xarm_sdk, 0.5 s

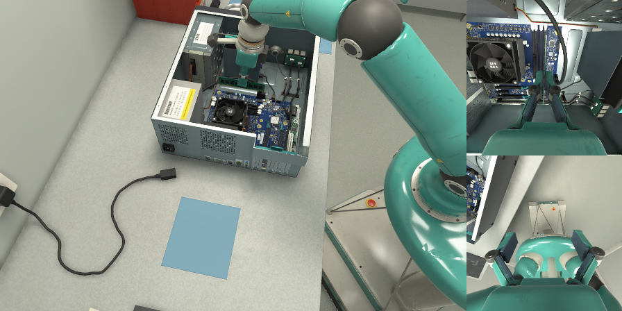R 437 33 352, 0 0 -100, 0 -100 0, 96. L 565 410 120, 5 7 -100, 79 -61 0, 2. Camera 16 729 809, 43 -24 -87, -44 -90 2
right.set_servo_cartesian([437.2, 33.5, 351.8, -180.0, 0.1, 0.0])
right.set_gripper_position(850)
left.set_servo_cartesian([564.6, 409.8, 120.0, 179.9, -4.9, 52.2])
left.set_gripper_position(19)

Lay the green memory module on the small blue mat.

right.set_servo_cartesian([437.3, 33.5, 351.8, -180.0, 0.0, 0.0])
left.set_servo_cartesian([549.3, 414.0, 166.3, 182.9, -4.8, 51.9])
left.set_gripper_position(0)
